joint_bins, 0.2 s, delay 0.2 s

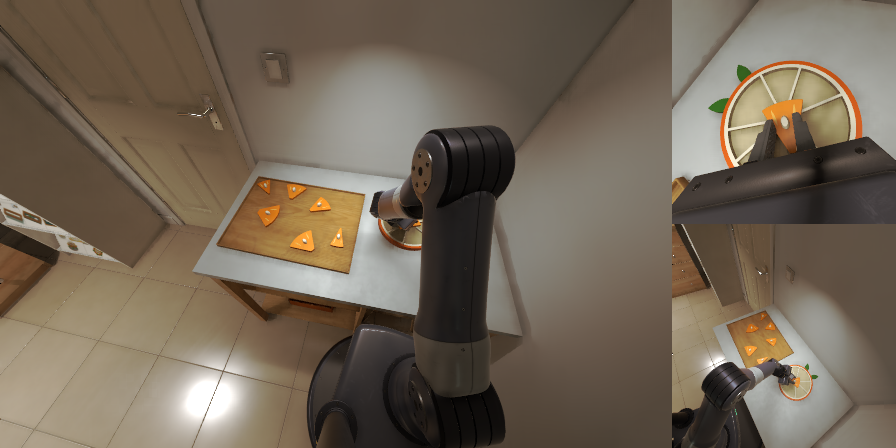R joints -29 48 95 111 -40 121, 555 126 53, 54 -39 -75, -57 -82 1, 26. Torso joints 484. Base. Camera 9 182 699, 54 22 -81, 38 -92 0

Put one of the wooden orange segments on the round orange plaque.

129 129 127 127 128 129 60 128 128 128 128
